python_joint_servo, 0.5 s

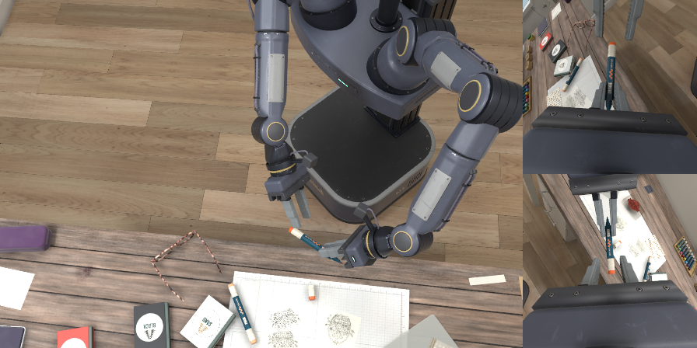R joints -40 72 -4 66 49 22 58, 529 308 142, 20 72 -66, 84 23 50, 36. L joints 52 41 15 87 37 45 20, 525 399 108, 53 -54 -65, -84 -22 -50, 15. Torso joints 507. Camera 798 672 1342, -20 -39 -90, -79 61 -8
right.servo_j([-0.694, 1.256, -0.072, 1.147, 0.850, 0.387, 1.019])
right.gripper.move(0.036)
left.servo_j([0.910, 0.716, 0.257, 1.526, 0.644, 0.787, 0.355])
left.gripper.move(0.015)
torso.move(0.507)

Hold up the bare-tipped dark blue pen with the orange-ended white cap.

right.servo_j([-0.723, 1.384, -0.103, 0.990, 0.842, 0.409, 1.078])
left.gripper.move(0.000)
